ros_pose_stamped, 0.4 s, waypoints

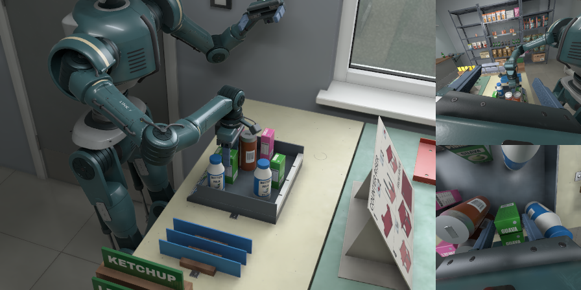R 407 -36 121, 0 0 -100, 0 -100 0, 57. L 389 249 433, 6 -100 -7, -93 -3 -36, 110. Base. Camera 881 -1291 1152, -31 74 -59, 93 37 -1
right_pose: {position: {x: 0.4067, y: -0.0363, z: 0.1207}, orientation: {x: -1.000, y: 0.000, z: 0.001, w: 0.000}}
right_gripper: {position: 0.0571}
left_pose: {position: {x: 0.3889, y: 0.2492, z: 0.4334}, orientation: {x: 0.432, y: -0.590, z: 0.575, w: 0.366}}
left_gripper: {position: 0.1100}
base: {forward: 0.0000, left: 0.0000, turn_left: 0.000}

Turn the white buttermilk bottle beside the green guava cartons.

right_pose: {position: {x: 0.4065, y: -0.0370, z: 0.1523}, orientation: {x: -0.997, y: -0.069, z: -0.020, w: 0.005}}
left_pose: {position: {x: 0.3888, y: 0.2492, z: 0.4335}, orientation: {x: 0.432, y: -0.590, z: 0.575, w: 0.366}}
